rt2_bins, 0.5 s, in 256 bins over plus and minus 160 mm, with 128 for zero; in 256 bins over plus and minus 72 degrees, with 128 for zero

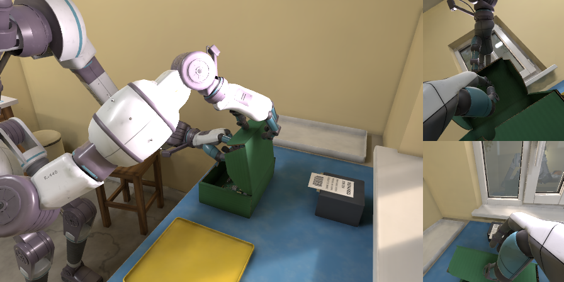R 815 190 223, -2 57 -82, 100 0 -2, 39, tips 22 24 154, 30 84 154, 5 84 155. L 768 202 85, 82 -7 -56, -56 5 -83, 0, tips 45 -96 117, 40 -138 150, 7 -50 80. Base. Camera 1018 -507 554, -39 80 -46, 90 44 1

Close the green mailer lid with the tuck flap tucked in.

0 128 128 127 128 128 128 188 127 134 127 128 128 128 128 128 128 126 126 127 128 130 128 255 128 128 128 128 129 128 128 128 128 128 128 128
